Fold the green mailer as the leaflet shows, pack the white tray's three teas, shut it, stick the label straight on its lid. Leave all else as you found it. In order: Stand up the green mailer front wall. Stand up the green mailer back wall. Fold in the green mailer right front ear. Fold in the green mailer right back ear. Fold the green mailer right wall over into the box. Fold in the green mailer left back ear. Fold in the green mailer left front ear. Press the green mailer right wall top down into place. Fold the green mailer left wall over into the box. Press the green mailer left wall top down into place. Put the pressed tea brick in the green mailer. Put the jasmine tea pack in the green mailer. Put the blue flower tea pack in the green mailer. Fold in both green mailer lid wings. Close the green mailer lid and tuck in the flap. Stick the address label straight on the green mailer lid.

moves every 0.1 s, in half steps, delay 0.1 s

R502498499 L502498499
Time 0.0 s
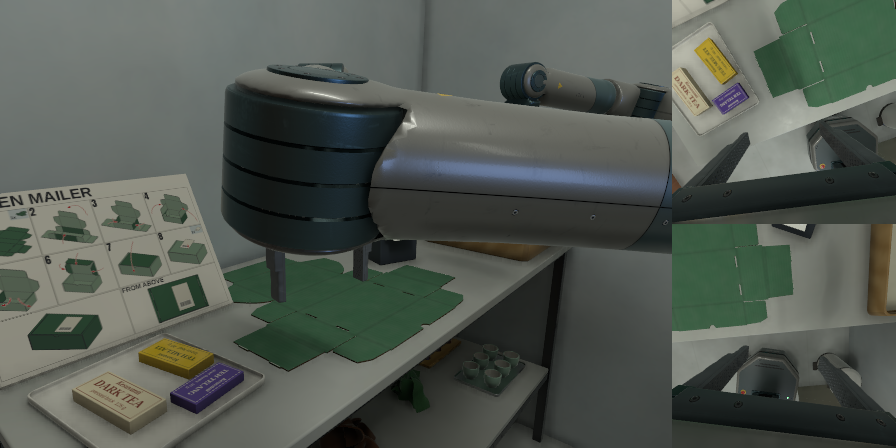C514 R593552489500600500582500558128e673496515 L496561405500600500582500558128e497506320

R502494499 L502494499
R504486498e497490499 L502484499e500488504
R504470498e498476501 L503470501e498474505
R504454500e498458501 L504452500e498456505
R504440500e498446501 L504438500e498444505
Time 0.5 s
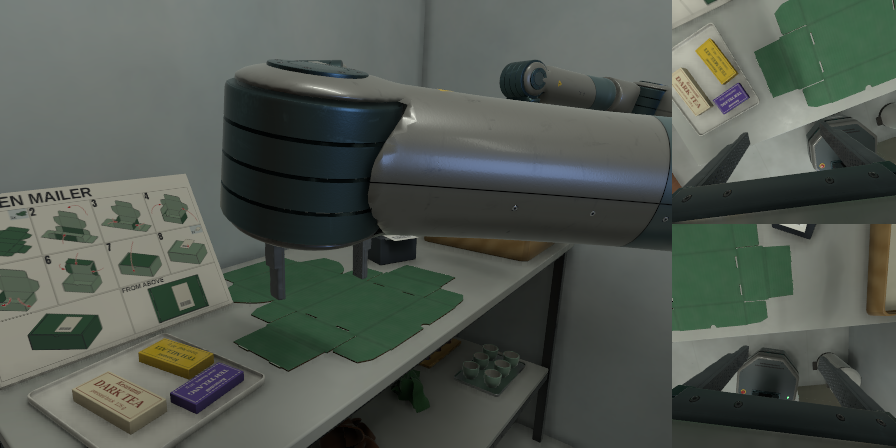C514 R593551488500600500582500558128e673495515 L495559405500600500582500558128e497504320

R503430501e497438499 L504426498e498438505
R502428499e497436499 L502426499e500436504
R502432499e497438499 L502432499e498438505
R502438499e497442499 L502438499e500440504
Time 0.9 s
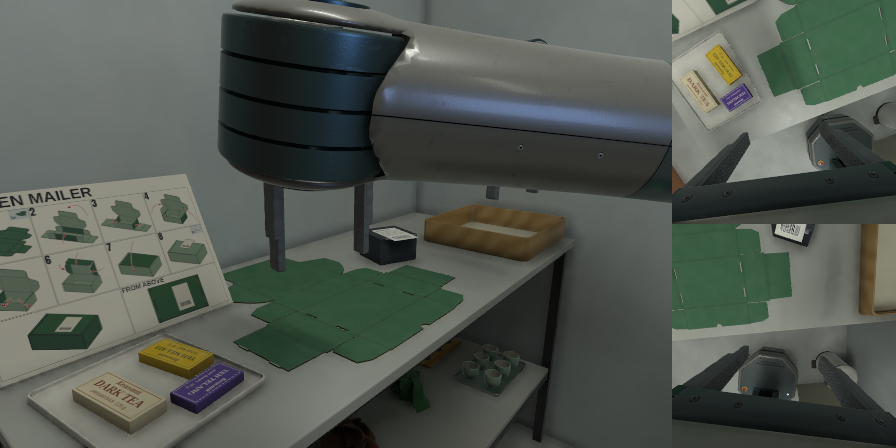C514 R593540489500600500582500558128e673485515 L496549405500600500582500558128e497495320

R502444499e497448499 L504444500e500446504
R502452499e497456499 L504452500e498452505
R504454498e498458501 L504454500e498456505
R504450498e498454501 L502448499e498450505
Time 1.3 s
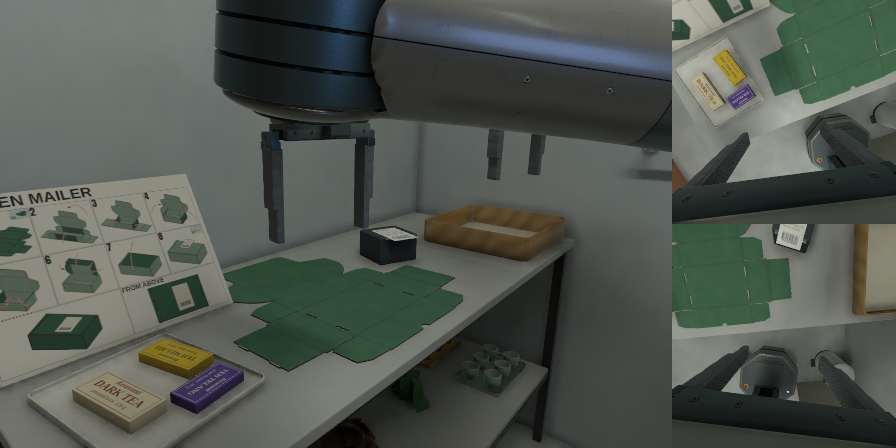C514 R593531489500600500582500558128e673476515 L496540405500600500582500558128e497486320

R504444500e498448501 L502444499e498446505
R504440500e498444501 L502440499e500442504
R504440500e497444499 L504440498e500442504
R502446499e497450499 L504444498e500448504
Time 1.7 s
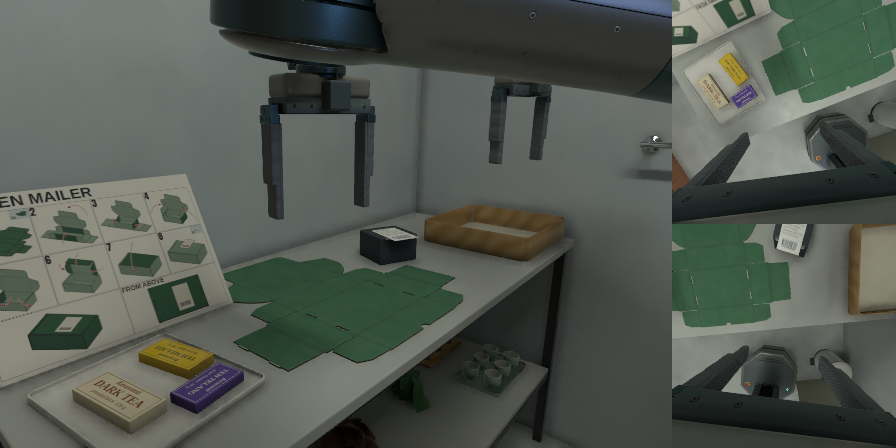C514 R593523489500600500582500558128e673468515 L495532405500600500582500558128e497477320

R502454499e497456499 L504452498e498454505
R502464499e496462502 L503464501e498458505
L503478501e498470505
hold
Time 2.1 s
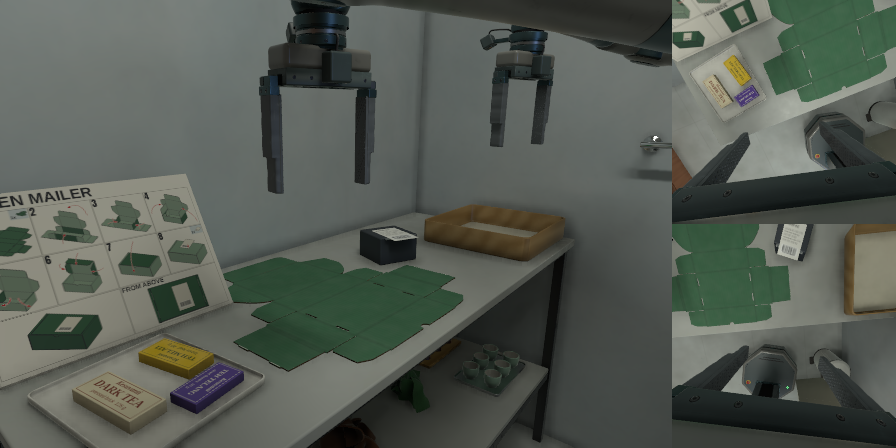C514 R593515489500600500582500558128e673460515 L495524404500600500582500558128e497470320

hold
hold
hold
B500503503
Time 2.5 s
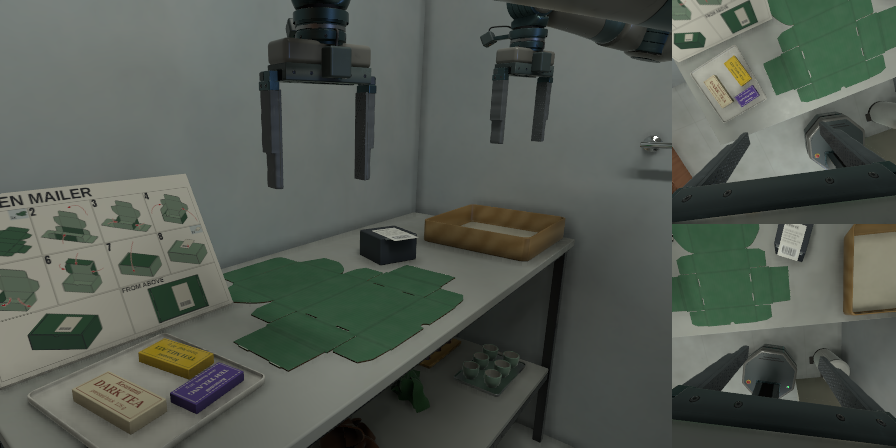C514 R593514489500600500582500558128e673458515 L495523405500600500582500558128e497467320

B500513510
L501496497 B501528521
B501542531
B501552540
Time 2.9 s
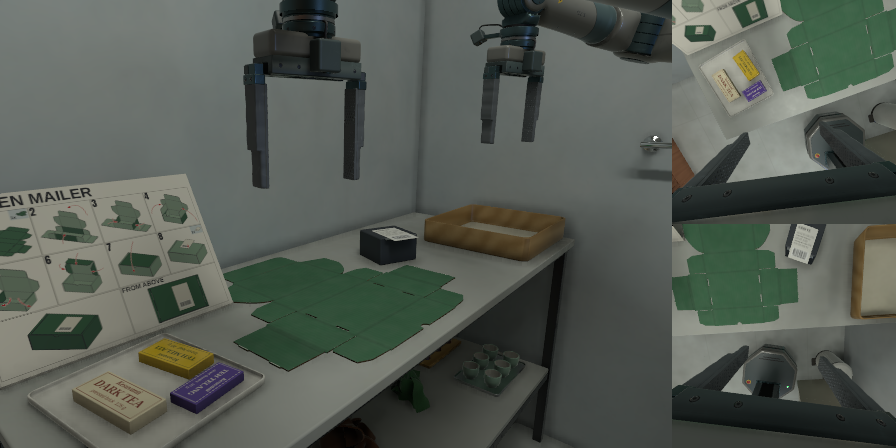C514 R584514483499600499579501561128e665458512 L489522395499600499579501561128e494467312

B500557544
B500558545
B500555543
B500548538
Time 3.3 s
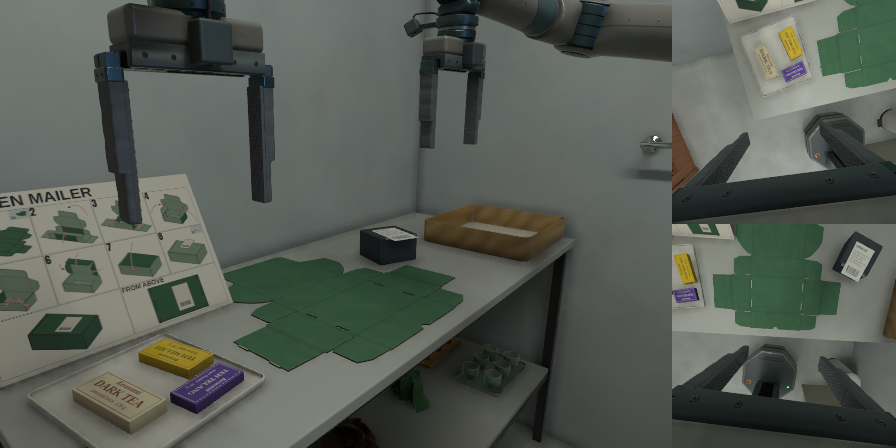C514 R547514456501600500571500571128e627458498 L465523357500600500571500571128e483467279

B500537529
B500523519
hold
hold
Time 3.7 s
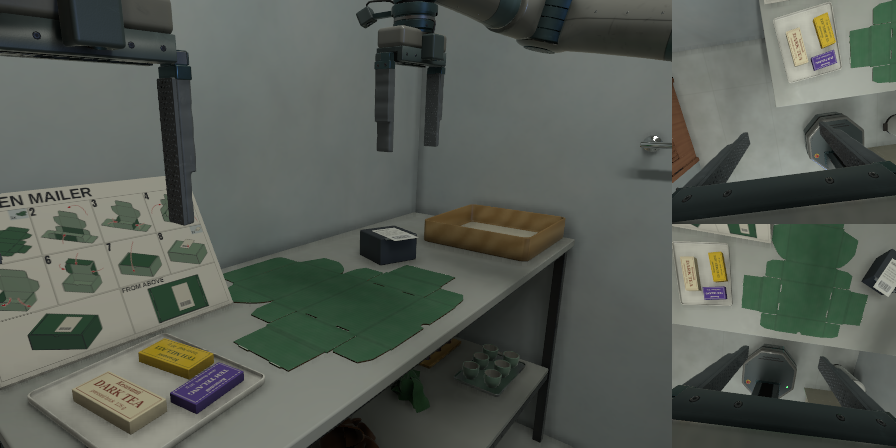C514 R530514439501600500565499576128e603458485 L455523333501600500565499576128e478467254

hold
hold
hold
hold
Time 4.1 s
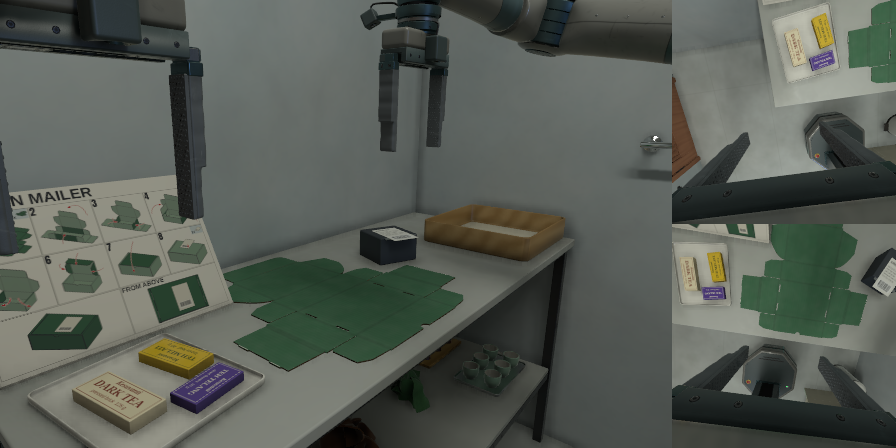C514 R531514440500600500565500576128e602458485 L457522335500600499565500576128e479467253

hold
hold
hold
hold
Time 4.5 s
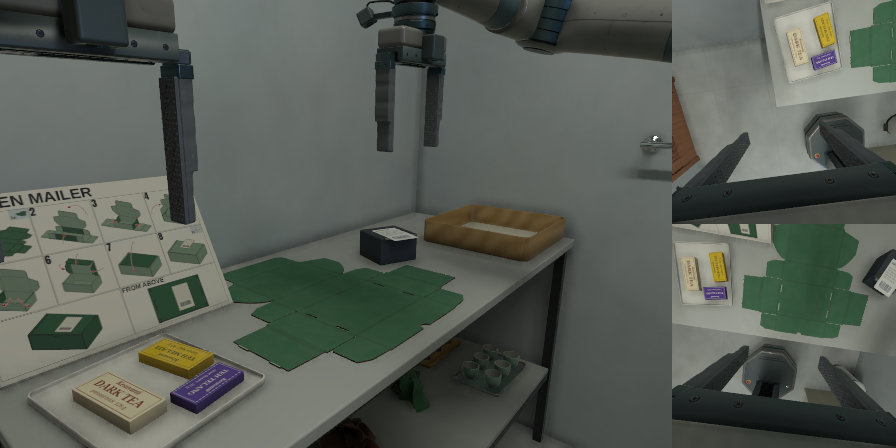C514 R530514440500600500565500576128e602458485 L456523334500600500565500576128e478467253

hold
hold
hold
R504500498498500501500
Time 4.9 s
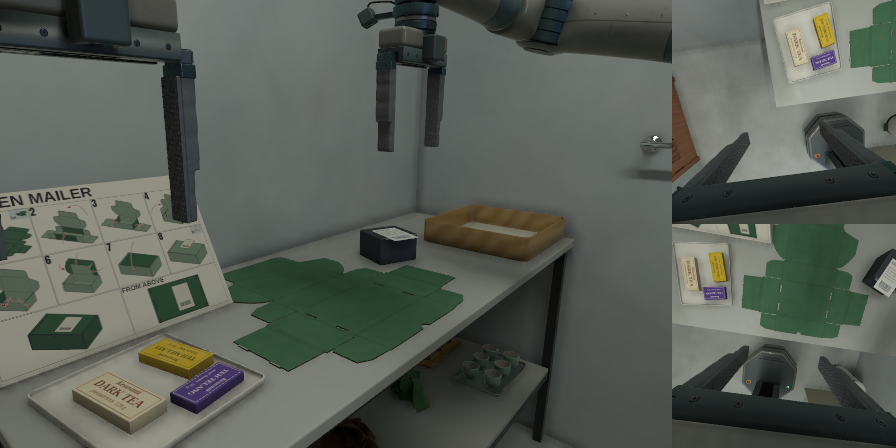C514 R531514440500600500565500576128e602458485 L456523335500600500565500576128e478467253

R502500495496502502500
R501504488490502503500
R496506479486504503500e502512504
R494508470479506504500e504512504
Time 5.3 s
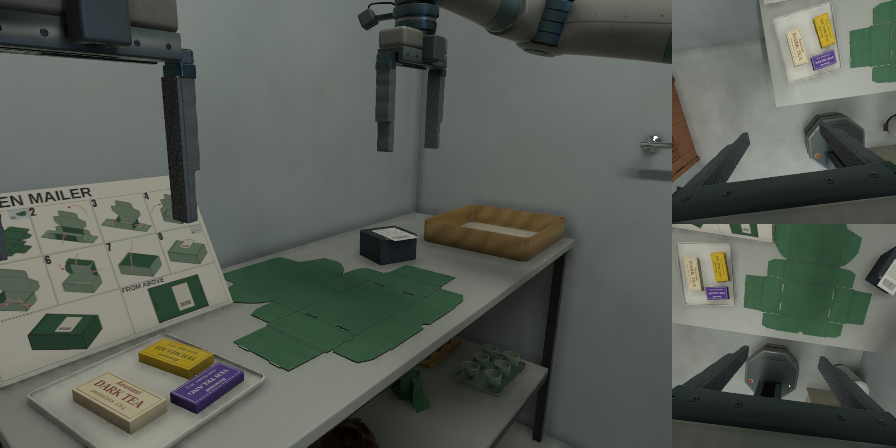C514 R530515439500600497566502575128e602459485 L456523335500600500565500576128e478467253

R491508460474508506500e508516507
R489506452468510507500e512524510
R485504447462512508500e515530513
R480500443456514511500e518532513
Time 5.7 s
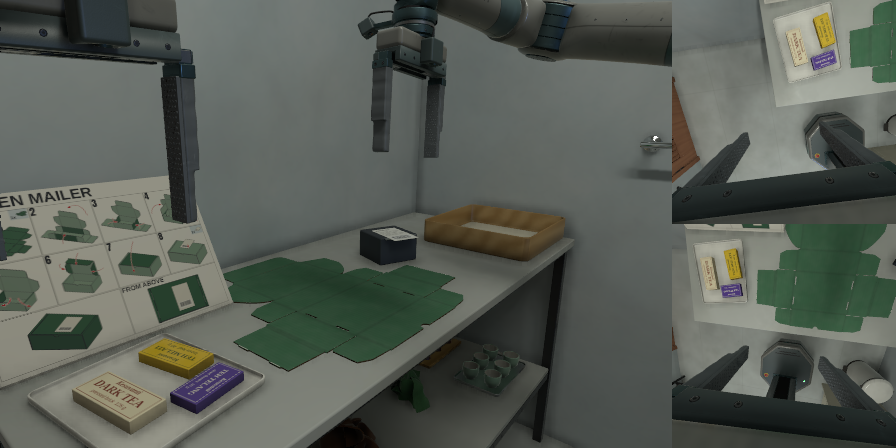C514 R528516432496598483569515571128e604461486 L456523335500600500565500576128e478467253

R476494438452518511500e518536513
R471486434447522511500e521540514
R465476435441526512500e523544515
R458466438437530512500e529548517
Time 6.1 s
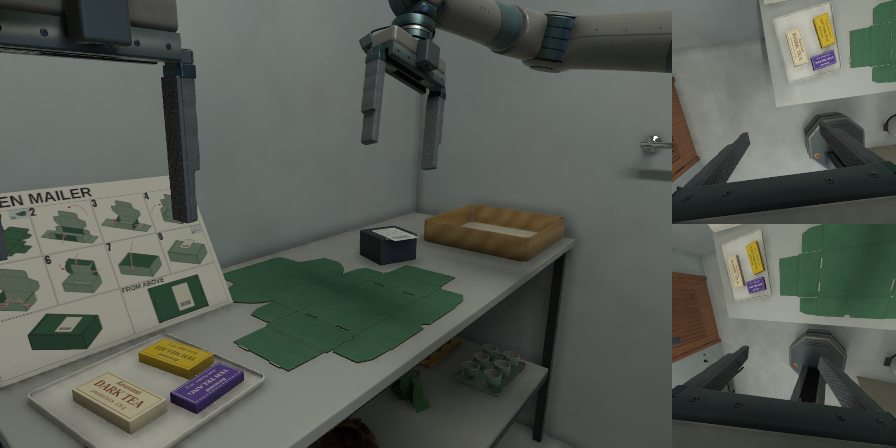C514 R524515422488590458574536557128e607466488 L456523335500600500565500576128e478467253

R451454446435534513500e528550515
R444442461430538513500e535552516
R436432476428544512500e538552517
R431424497425550511500e538558514
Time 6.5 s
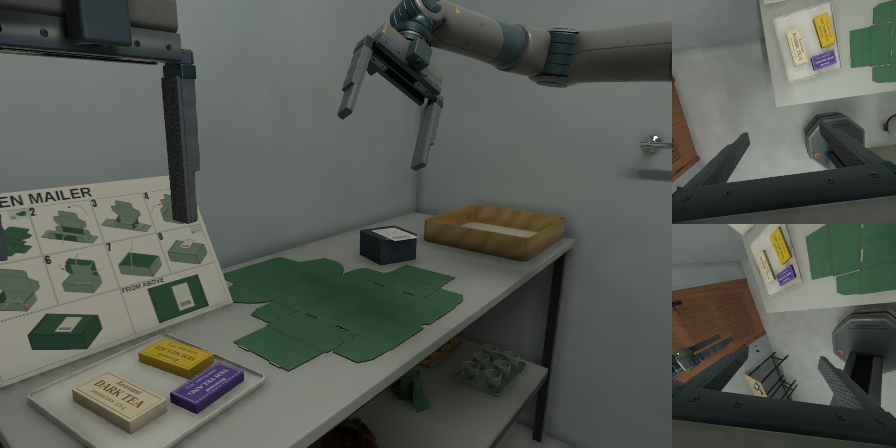C514 R516508414473569433579556525128e611473491 L456523335500600500565500576128e478467253

R423418521424554509500e543558514
R421416548420558506500e545556513
R419420579420564505500e547556512
R418426613419568503500e550558511
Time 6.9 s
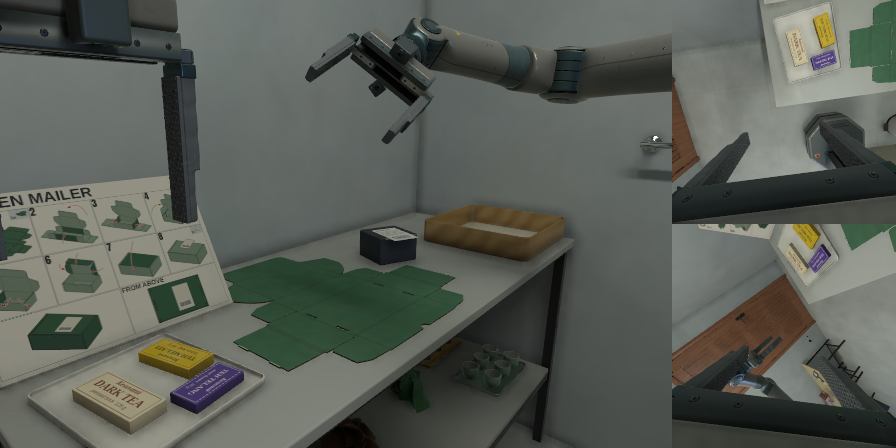C514 R503496417448536422577559476128e618481494 L456523335500600500565500576128e478467253

R421438645420572500500e554560509
R430456678420576497500e557560507
R444480705421580495500e556558505
R460504728422584492500e555556504
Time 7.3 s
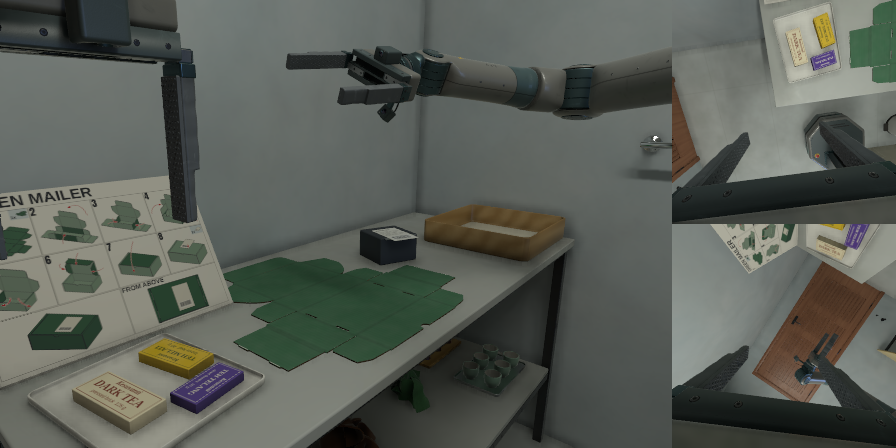C514 R490486440420505440557537427128e626489495 L456523335500600500565500576128e478467253

R478532746423586489500
R499560756423586485500
R518586759418586479500e549536500
R533604748413584474500e536522500
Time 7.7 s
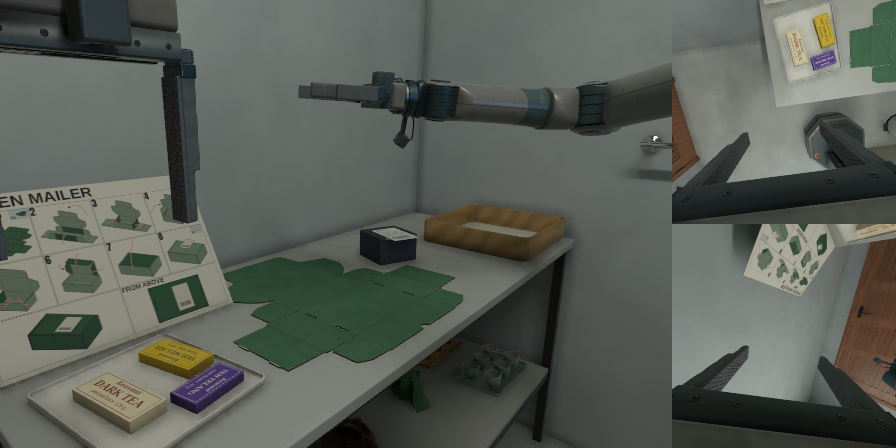C514 R486492478402495483517496402128e636497496 L456523335500600500565500576128e478467253

R541616721411578473500e521506501
R545618683411570473500e505494502
R549618650413564474500
R553614623417560477500
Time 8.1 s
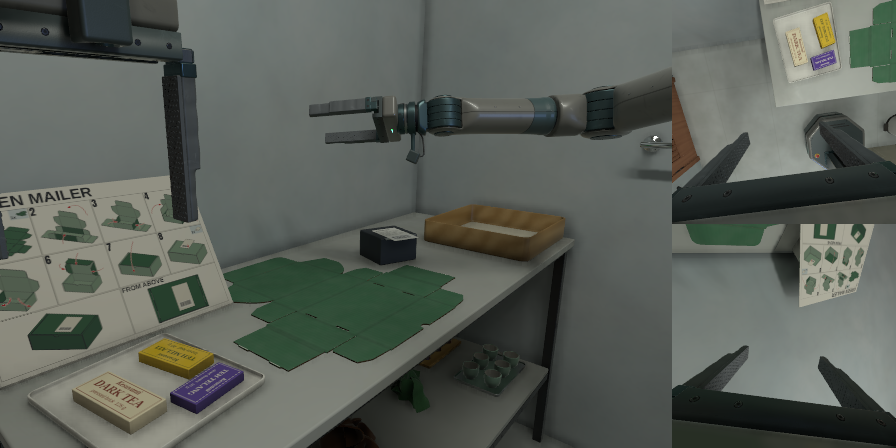C514 R491510514404512524474450418128e642499496 L456522335500600500565500576128e478467253

R558612603419558478500
R567612585424556478500e488476504
R573610569428554478500e488474504
R579606554433552478500e488474504
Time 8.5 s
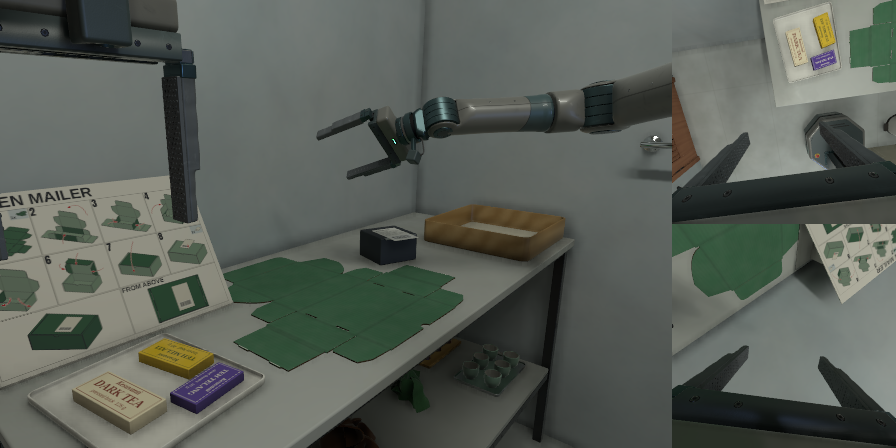C514 R500528531417538542446427459128e641496497 L456523335500600500565500576128e478467253

R581598540437550478500e486474503
R581590527442548478500e487476502
R581582513445546480500e487480502
R579574505450544480500e489484501
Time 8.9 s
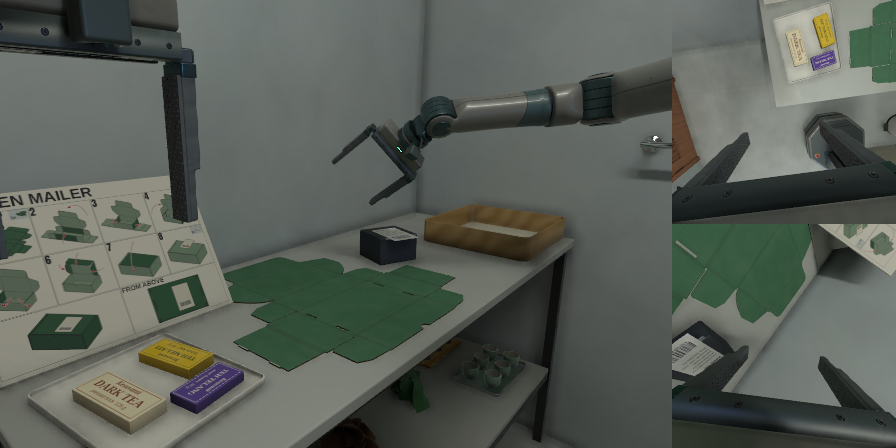C514 R513544537436562544431427502128e641492497 L456522335500600500565500576128e478467253

R575564498454540480500e491488500
R570556492460536482500e491490500
R563546486464532482500e487488500
R555538486468528485500e491486500
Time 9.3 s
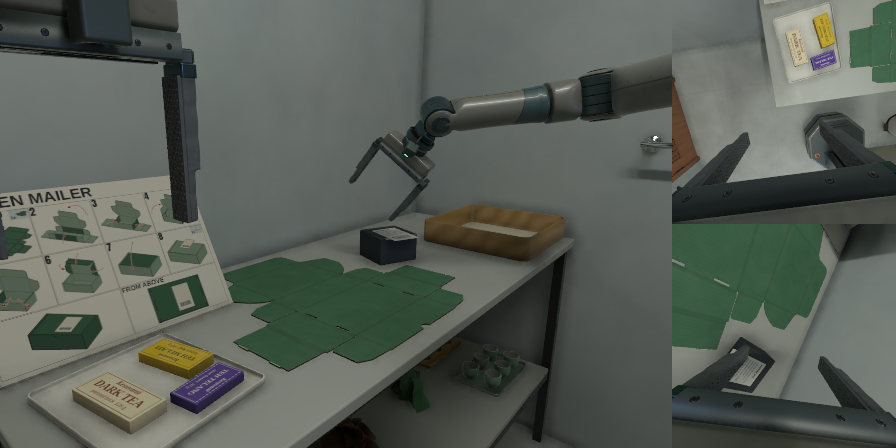C514 R524555537452579539429439535128e640490498 L456523335500600500565500576128e478467253

R550530484473524487500e489486501
R541524484477520489500
R535516485482516491500
R528512488486512494500
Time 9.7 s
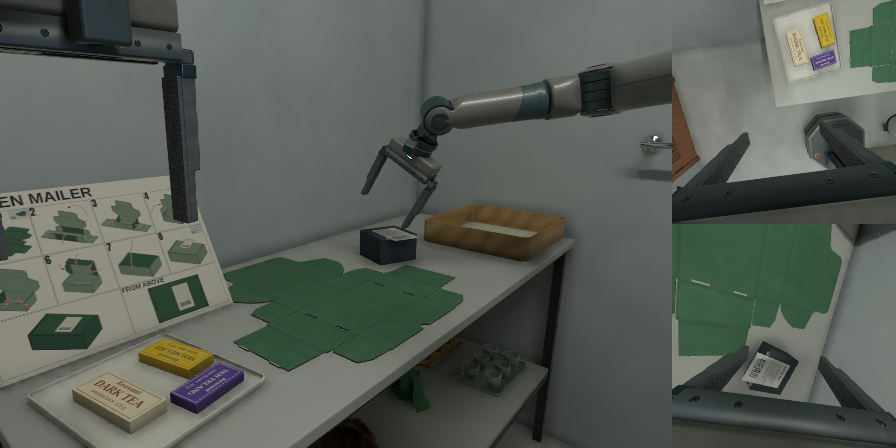C514 R532560535463587532431451553128e640488498 L456523335500600500565500576128e478468253

R521508492490510494500
R512504496494506496500
hold
hold
